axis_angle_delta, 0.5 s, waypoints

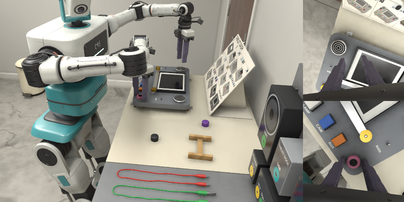R 281 133 64, 0 0 -100, 86 -52 0, 48. L 420 439 146, 0 -1 -100, 62 -78 0, 45. Base. Camera 615 -945 720, -21 83 -52, 96 26 2

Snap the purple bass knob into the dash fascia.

right position: 2.7 -7.3 4.8
left position: 4.4 -8.8 -0.8
base: 0.0 0.0 0.0
